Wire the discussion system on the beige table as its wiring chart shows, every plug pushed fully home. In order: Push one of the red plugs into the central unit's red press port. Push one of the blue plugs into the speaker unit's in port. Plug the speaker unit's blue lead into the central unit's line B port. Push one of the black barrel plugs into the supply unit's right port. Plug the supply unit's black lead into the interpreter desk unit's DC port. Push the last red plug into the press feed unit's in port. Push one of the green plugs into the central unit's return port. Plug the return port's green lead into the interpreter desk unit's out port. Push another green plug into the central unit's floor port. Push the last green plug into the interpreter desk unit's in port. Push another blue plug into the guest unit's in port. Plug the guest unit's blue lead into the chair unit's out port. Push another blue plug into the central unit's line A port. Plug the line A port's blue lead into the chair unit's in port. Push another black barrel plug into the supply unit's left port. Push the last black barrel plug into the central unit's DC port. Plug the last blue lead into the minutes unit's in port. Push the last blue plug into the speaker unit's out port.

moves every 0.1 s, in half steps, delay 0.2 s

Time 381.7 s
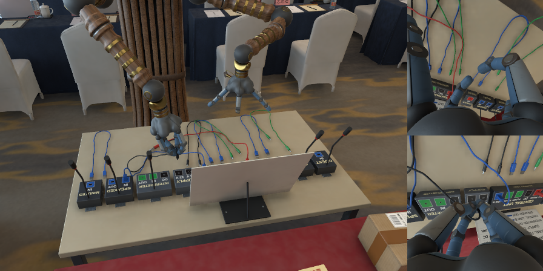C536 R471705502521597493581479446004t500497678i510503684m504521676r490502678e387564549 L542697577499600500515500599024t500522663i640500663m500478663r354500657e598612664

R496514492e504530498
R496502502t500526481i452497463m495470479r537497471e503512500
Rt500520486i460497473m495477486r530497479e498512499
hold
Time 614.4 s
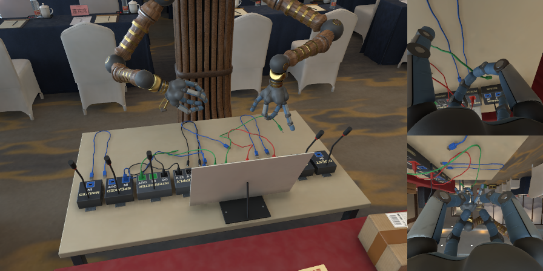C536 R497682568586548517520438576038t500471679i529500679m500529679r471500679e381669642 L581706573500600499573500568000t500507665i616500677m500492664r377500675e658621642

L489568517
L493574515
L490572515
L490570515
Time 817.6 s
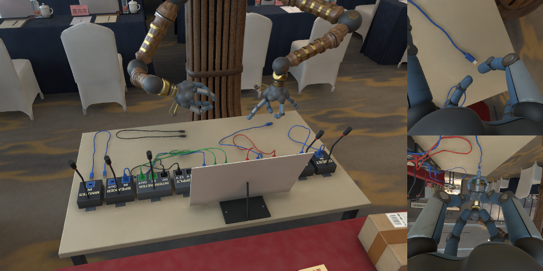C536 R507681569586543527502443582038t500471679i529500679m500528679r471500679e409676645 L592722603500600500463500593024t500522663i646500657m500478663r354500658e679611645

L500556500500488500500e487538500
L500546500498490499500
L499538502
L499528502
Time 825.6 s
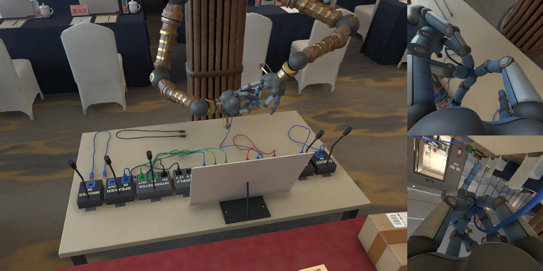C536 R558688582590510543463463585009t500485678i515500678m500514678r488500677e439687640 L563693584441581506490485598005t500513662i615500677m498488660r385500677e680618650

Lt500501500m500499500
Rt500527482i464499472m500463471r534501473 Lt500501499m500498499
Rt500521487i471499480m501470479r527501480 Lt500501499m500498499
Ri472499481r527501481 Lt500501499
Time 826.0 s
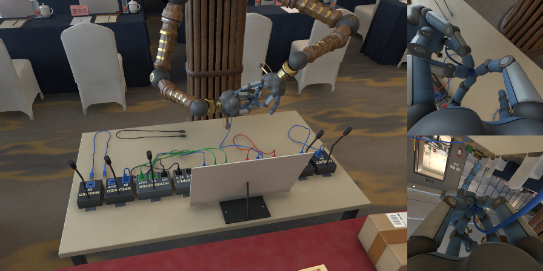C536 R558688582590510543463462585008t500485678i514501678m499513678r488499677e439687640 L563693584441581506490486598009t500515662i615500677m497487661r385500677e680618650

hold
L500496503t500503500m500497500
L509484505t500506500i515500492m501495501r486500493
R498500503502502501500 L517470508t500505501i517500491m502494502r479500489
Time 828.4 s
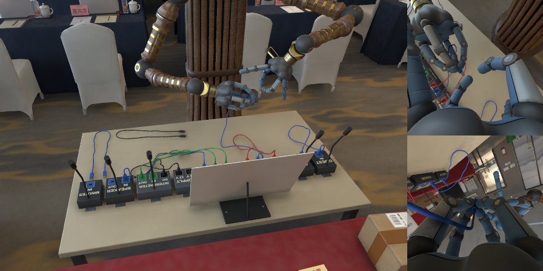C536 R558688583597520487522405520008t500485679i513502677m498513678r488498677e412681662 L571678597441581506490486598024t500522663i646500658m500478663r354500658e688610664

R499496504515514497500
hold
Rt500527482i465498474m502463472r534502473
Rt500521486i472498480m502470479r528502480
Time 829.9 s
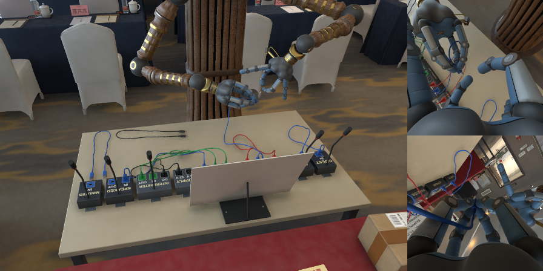C536 R559688581594524477526404505008t500485679i514502678m498513678r488498678e409680659 L574679597443582506491487599024t500522663i646500658m500478663r354500658e689608665

R529500460496502530500t500528481i464498472m503462470r536502472 L581512508495508483500
R524500466497502526500t500529480i463498470m503460468r537502470 L566510506497506485500
R519502469497502523500 L558510505498504486500
R519500472495502522500 L553510504497504488500
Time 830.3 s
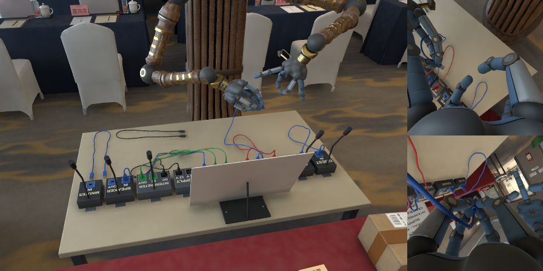C536 R567689571586545476548413508008t500485679i513502677m497513678r488498677e426686648 L595683598454589504495493600024t500522663i646500658m500478663r354500658e693601673

R519500472497500520500 L555510505497504488500e506478515
R521502473497500520500 L553508507497504488500e504476511
R521500471497500523500t500525483i467498476m503465474r533502475e519462408 L558508505497506488500e504480514
R523500467497500523500t500523484i470498477m503467476r531502477e519450395 L565510505496506486500e505482517
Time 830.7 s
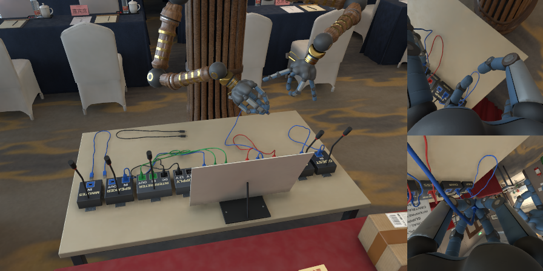C536 R572690563576561475564424510008t500486679i513502677m497513678r488498677e438684632 L610686599464593504498496600024t500522663i646500658m500478663r354500658e695596679

R527498463497498526500t500521486i472498480m503470479r528502480e530444394 L569512506497506485500e505480517
R529500460498498529500t500523485i470498478m503468477r530502478e547438392 L576514507498506483500e503478515
R535502456498496532500t500521487i473498481m502471480r527502481 L586514507496508482500e504478518
R536506452497496533500 L589516507495508481500e502482517
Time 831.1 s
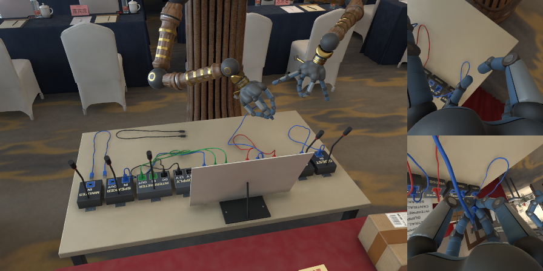C536 R577691555563574475578438512008t500485679i513502677m497513678r488498677e444672609 L625689600473596503503498600024t500522663i646500658m500478663r354500658e696591684

R535510449498496532500 L589516507496508479500e503478515
R536518444499496530500t500523485i470498478m503468477r530502478 L588516508498508480500e501484511
R537526443499494530500t500526483i466498475m503464473r534502474 L586514507498508480500e501484511
R538534439499494530500t500528480i463498471m503461469r537502470 L588514508498508480500e503484510
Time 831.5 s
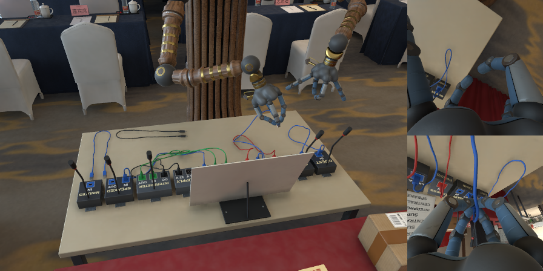C536 R585695543543587477590459515008t500485679i513502677m497513678r488498678e460655589 L646693600487599501509500600024t500522663i646500658m500478663r354500658e697587689

R537540437500496528500t500529480i463498470m503460468 L578512508498506483500e501490508
R532540444501496524500 L542506505
R523538452501496518500 L509500502
R513538461500498510500 L494496501500500497500
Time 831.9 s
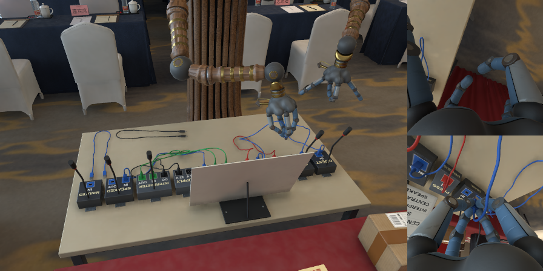C536 R594703529523595480596481519008t500486679i513502677m497513678r488498677e482641581 L665697602499600500515500599024t500522663i646500658m500478663r354500658e697584692

R505532471498500503500
R498518486
hold
Rt500525483i467498475m503464473r533502475
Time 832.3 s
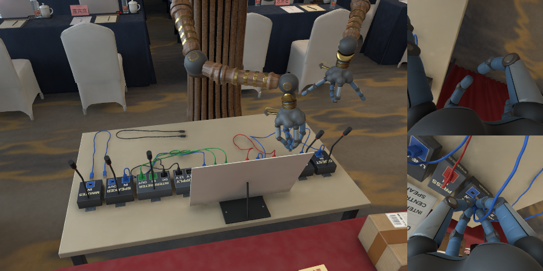C536 R597710522516597481597488520008t500486679i513502677m497513678r488498677e491638581 L665697602500600500515500599024t500522663i646500658m500478663r354500658e697584692

Rt500521487i473498481m503471480r527502481
R498502499
R498510493500500503500
R497518490501500506500
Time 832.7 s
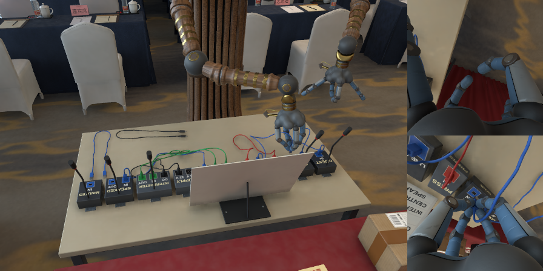C536 R597711521517597480597487520008t500485679i513502677m497513678r488498677e490639581 L665697602500600500515500599024t500522663i646500658m500478663r354500658e697584692

R498520493
R498518496500500503500
R497514498
R497510500
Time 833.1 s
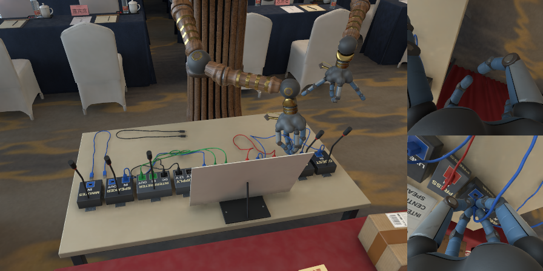C536 R597716519514597481597490520008t500485679i513502678m497513678r488498678e495638582 L665697602500600500515500599024t500522663i646500658m500478663r354500658e697584692

R498510503
R498510503t500522486i472498480m503469479r528502480
Rt500524484i468498477m503466475r532502476
Rt500527481i465498473m503462471r535502472
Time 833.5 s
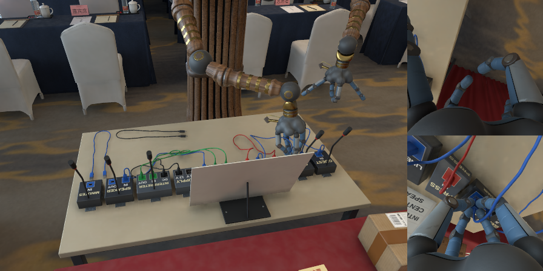C536 R597718519513597481598491520008t500485679i513502677m497513678r488498678e496638582 L665697602500600500515500599024t500522663i646500658m500478663r354500658e697584692

Rt500529480i463498470m503460468r537502470
hold
R496508502
R496514502
R496522502
R496526502
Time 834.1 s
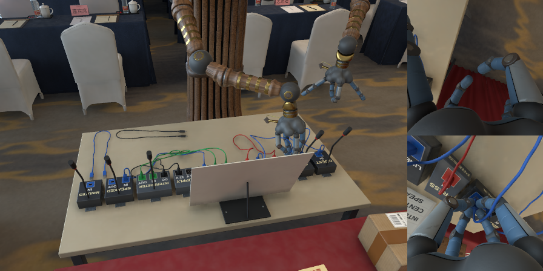C536 R597719519513597480597491520008t500486678i513503677m497513678r488498677e496639582 L665697602500600500515500599024t500522663i646500658m500478663r354500658e697584692

R496530502
hold
hold
hold
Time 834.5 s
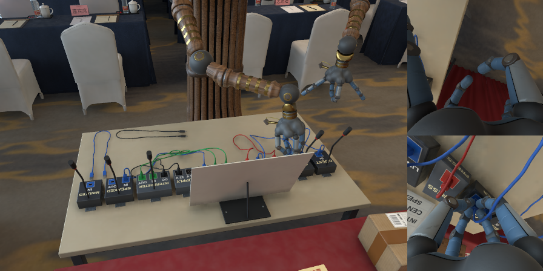C536 R597720519514597480597490520008t500486678i513503677m497513678r488498677e496639583 L665697602500600500515500599024t500522663i646500658m500478663r354500658e697584692

R496512502
R496506502t500528480i464497471m503461469
R497504500t500520486i473497480m503471479r527502480
Rt500505495i493497494m503491493r507502494
Rt500494500i507498501m503507500r492502501
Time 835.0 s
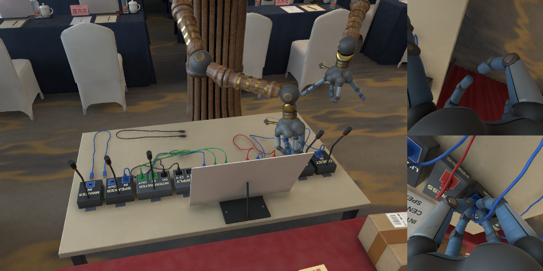C536 R597720519513597481597491520008t500486678i513503677m497513678r488498677e496639583 L665697602500600500515500599024t500522663i646500658m500478663r354500658e697584692

Rt500492501i509498502m503510501r490502502
Rt500492501i510497503m503510502r489502503
Rt500496501i506499502m502508502r494501502
Ri502500501m501506502r499500501
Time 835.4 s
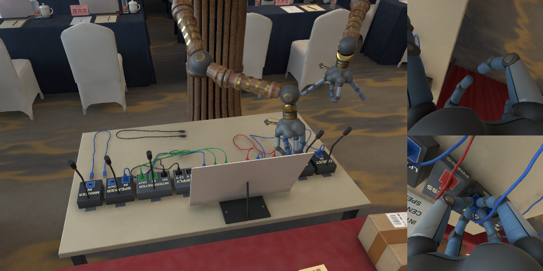C536 R597721519513597481598491520018t500480678i518501677m499518677r482500677e496640583 L665697602500600500515500599024t500522663i646500658m500478663r354500658e697584692

R496496505t500497501i505500501m501509502r497500500
R495476506t500493500i509500500m501512501r495500499e501486493
R494452508t500493500i509500500m500512501e490480487
R487436510t500497500i504500500
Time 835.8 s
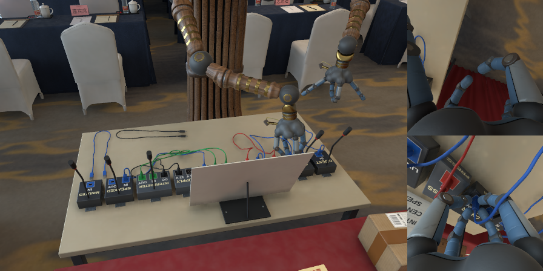C536 R597721519513597481598491520031t500475679i524500679m501526679r476500679e495639582 L665697602500600500515500599024t500522663i646500658m500478663r354500658e697584692

R478432518i500500501
R469426524t500501500i498500500m499497500
R465428526m499494500
R476454517m500494499
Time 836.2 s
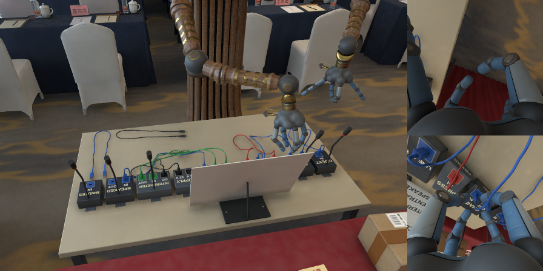C536 R593707522513597480598491520046t500470679i530500679m501536680r472500678e487637579 L665697602500600500515500599024t500522663i646500658m500478663r354500658e697584692

Rm500496499
Rt500501500
R499498502
hold
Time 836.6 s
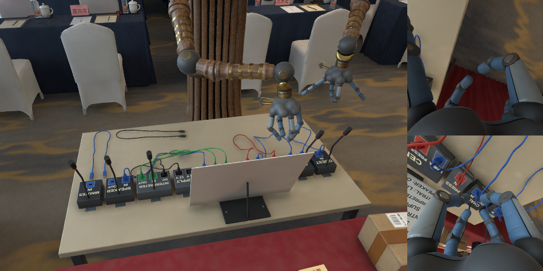C536 R590699525513597480598491520039t500471679i529500679m500529679r472500678e483636578 L665697602500600500515500599024t500522663i646500658m500478663r354500658e697584692

hold
R473484535502492491500e453514501 L452498496
R451470566504484482500 L412500489500498500500
R436466572505480481500 L393498487
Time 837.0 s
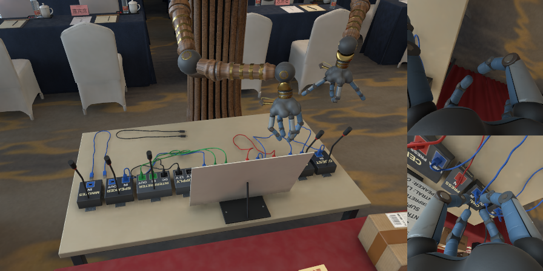C536 R590699526514597481597490521038t500471679i529500679m500529679r472500678e479638578 L664697602500600500514500599024t500522663i646500658m500478663r354500658e697584690

R435468569505478481500 L393498487500496500500e491516437
R433474559504480482500 L396500487
R426480549504480482500 L397500488500498500500
R416486536504480482500e401538544 L397500488500498500500
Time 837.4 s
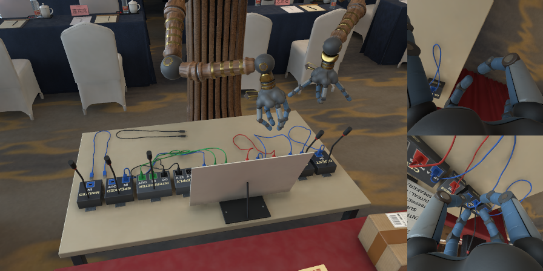C536 R578692539529595485592477533038t500471679i529500679m500529679r472500678e461646582 L644697599500600500513500599024t500522663i646500658m500478663r354500658e695587680

R406488525504482482500e401534552 L397500488500496500500e475524422
R401492522504482482500e403534561 L396500487e472524419
R398492519502482481500e411532567 L396500487499498502500e466528417
R400492518502482481500e417530572 L397500488499498502500e460530418
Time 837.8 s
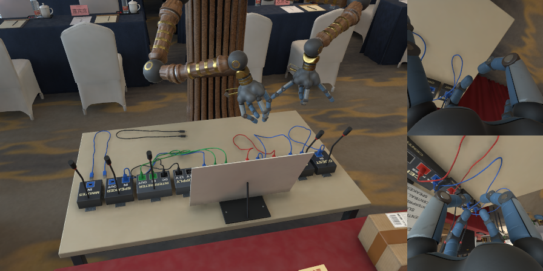C536 R559688548545589492581464546038t500471679i529500679m500529679r472500678e433657597 L619697595501600500510500600024t500522663i646500658m500478663r354500658e689593660

R401494519502482481500e426526574 L397498488500498500500e456530417
R401494516499482482500 L397500488500498500500e450528415
R401494516499484482500 L397502488500496500500e446526417
R401494519499484482500 L397500488e441530420
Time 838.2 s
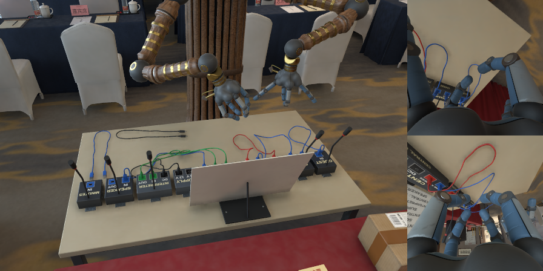C536 R540687552556583498570454555038t500471679i529500679m500529679r472500678e419662610 L599697593501600500508500600024t500522663i646500658m500478663r354500658e683598646

R400494518499482482500 L399498486499498502500e435528424
R400494518499484482500 L399500486499498502500e433524427
R401494516498484480500 L399500486499498502500e426524429
R402494517499484479500 L399500489500498500500e424522432
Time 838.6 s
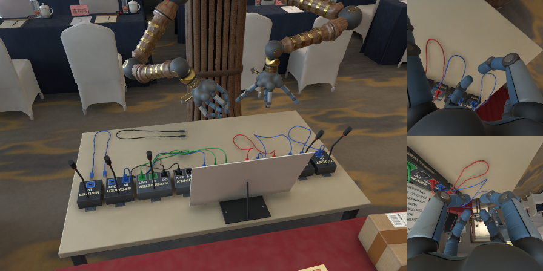C536 R516685556569572505553445565038t500471679i529500679m500529679r472500678e405668633 L573698589501600500505500600024t500522663i646500658m500478663r354500658e665605624

R404494518499484479500 L401502490500496500500e420522437
R402494517496486479500 L400500488e418522443
R402494517495486481500 L400500488499498502500e414520447
R404492518496486479500 L399500489499498502500e413518452
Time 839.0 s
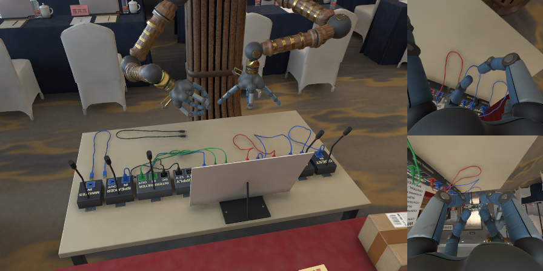C536 R495683560579560511536440571038t500471679i529500679m500529679r472500678e400670647 L550698586501600500503500600024t500522663i646500658m500478663r354500658e646610609

R412492517498486480500 L406498490499498502500e418512458
R446496511499492489500 L445500495499498502500
R483498505
L506498502
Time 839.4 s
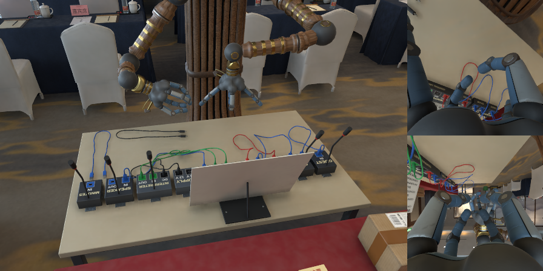C536 R477682563586549516522438576038t500471679i529500679m500529679r472500678e398670652 L531698583501600501501499600024t500522663i646500658m500478663r354500658e631612601

hold
hold
hold
B500497500
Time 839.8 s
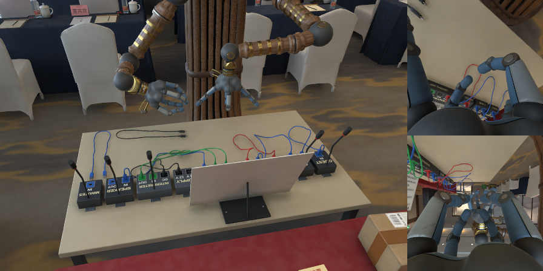C536 R475682564586548517520438576038t500471679i529500679m500529679r472500678e397670653 L529698583500600500501500600024t500522663i646500658m500478663r354500658e630612601

B500490500
B500479501
B500469501
B501460500
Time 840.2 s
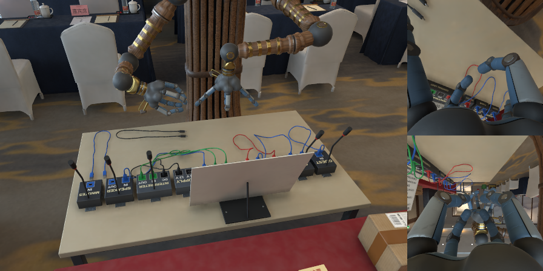C536 R473682563586548517520438576038t500471679i529500679m500529679r472500678e396670652 L527698583500600500501500600024t500522663i646500658m500478663r354500658e628612601

B501453500
B500448501
B500446501
B501447500
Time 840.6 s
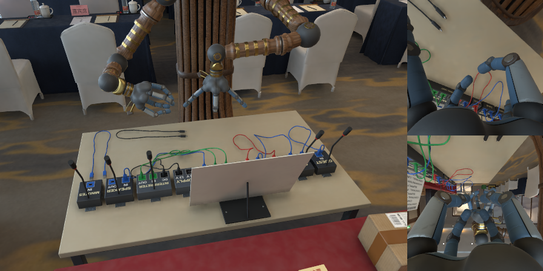C536 R454682559586548517520438576038t500471679i529500679m500529679r472500678e373670647 L508698578500600500501500600024t500522663i646500658m500478663r354500658e606612596

B501451500
B500456500
B500463500
B501472500
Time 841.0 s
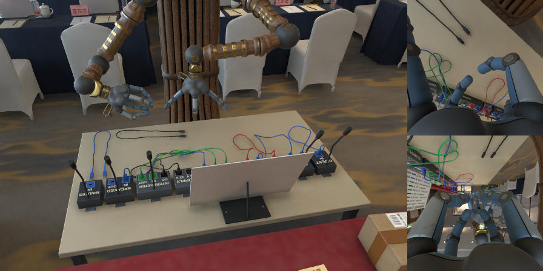C536 R433682555586548517520438576038t500471679i529500679m500529679r472500678e356670644 L488698574501600500501500600024t500522663i646500658m500478663r354500658e589612593

B501482500
hold
hold
hold
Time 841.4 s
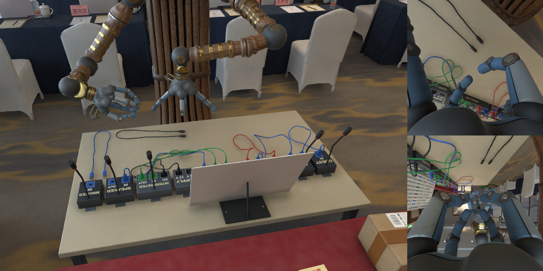C536 R420682552586548517520438576038t500471679i529500679m500529679r472500678e343670641 L475698571501600500501500600024t500522663i646500658m500478663r354500658e577612590

hold
hold
hold
hold
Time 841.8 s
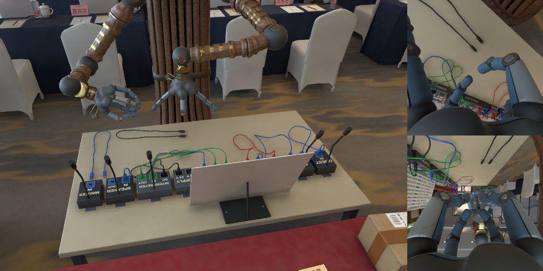C536 R422682552586548517520438576038t500471679i529500679m500529679r472500678e344670641 L476698572500600500501500600024t500522663i646500658m500478663r354500658e577612590

hold
hold
L501530506
L498562506
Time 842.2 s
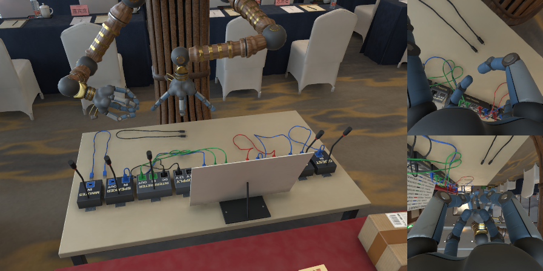C536 R421682552586548517520438576038t500471679i529500679m500529679r472500678e344670641 L475698572500600500501500600024t500522663i646500658m500478663r354500658e576612590

L498572506e489538507
L499570507e489534507
L501570506e490538510
L502566504e491536511
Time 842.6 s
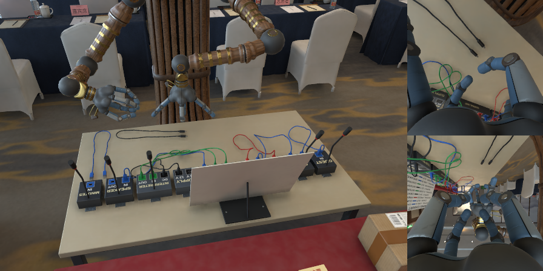C536 R421682552586548517520438576038t500471679i529500679m500529679r472500678e344670641 L475709572500600500501500600024t500522663i646500658m500478663r354500658e575618591

L502540501e495520506
L502510501
hold
R500498503
